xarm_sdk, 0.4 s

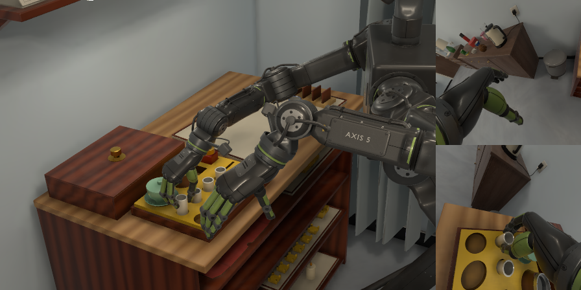R 556 120 873, 3 1 -100, 79 62 3, 24, tips 16 27 125, 25 65 125, 6 66 125, -10 43 56, -22 42 51. L 341 489 1097, 0 0 -100, -92 -38 0, 96, tips 15 12 123, 21 -106 124, 4 -106 125, -13 -107 122, -28 -104 102. Base. Camera 185 1368 1750, 18 -86 -49, -98 -18 -6
right.set_servo_cartesian([555.7, 119.6, 873.0, 178.3, 0.8, 128.1])
right.set_gripper_position(211)
right.move_thumb(15.6, 27.0, 124.5)
right.move_index(24.6, 65.4, 125.4)
right.move_middle(6.3, 66.2, 125.1)
right.move_ring(-9.8, 42.9, 55.8)
right.move_little(-22.0, 42.2, 51.0)
left.set_servo_cartesian([341.2, 489.5, 1096.9, 180.0, -0.1, -67.5])
left.set_gripper_position(850)
left.move_thumb(15.0, 12.0, 123.1)
left.move_index(21.1, -105.7, 124.2)
left.move_middle(4.0, -106.2, 125.3)
left.move_ring(-12.5, -106.9, 121.5)
left.move_little(-28.1, -104.4, 102.2)
base.move(0.0, 0.0, 0.0)

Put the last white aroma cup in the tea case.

right.set_servo_cartesian([555.9, 119.6, 855.5, 178.3, 0.8, 128.1])
right.set_gripper_position(81)
right.move_thumb(17.7, 42.1, 120.5)
right.move_index(23.1, 56.9, 122.9)
right.move_middle(6.1, 60.0, 123.1)
right.move_ring(-9.9, 43.1, 55.6)
right.move_little(-21.6, 42.2, 51.1)
left.set_servo_cartesian([341.3, 489.6, 1096.8, 180.0, 0.0, -67.5])
base.move(0.0, -0.1, 0.0)
